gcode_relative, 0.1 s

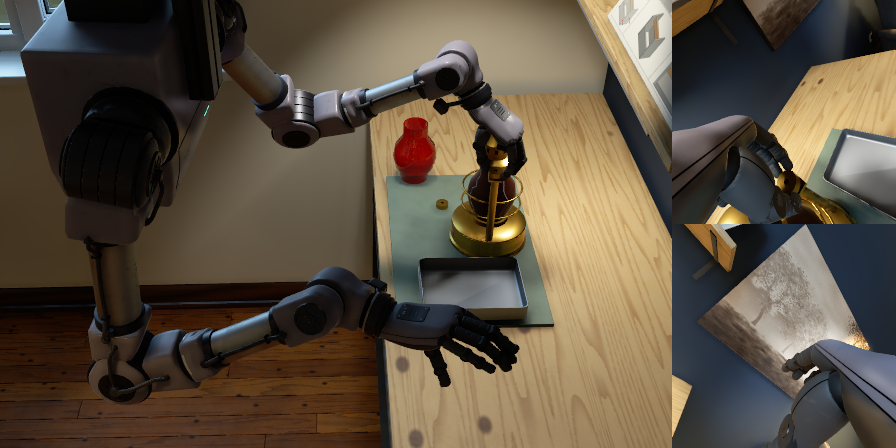R 505 -220 301, 65 -25 -72, 72 -12 69, 96, tips 15 -12 123, 26 105 124, 5 106 125, -16 106 122, -40 102 103. L 552 360 232, 0 1 -100, -91 42 1, 26, tips 15 -28 125, 22 -68 125, 5 -68 125, -11 -40 64, -27 -38 57. Base. Camera 430 -1086 1230, -10 78 -62, 99 11 -2

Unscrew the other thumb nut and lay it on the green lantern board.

T2 G91 G1 X-0.5 Y0.3 Z0.0 A0.3 B-0.1 C-10.3 S22.9
T2 M100 (thumb) 0.7 -5.5 0.7
T2 M100 (index) 0.2 3.9 0.0
T2 M100 (middle) 0.0 4.4 0.0
T2 M100 (ring) 0.0 0.0 1.9
T2 M100 (little) -0.1 0.0 2.7
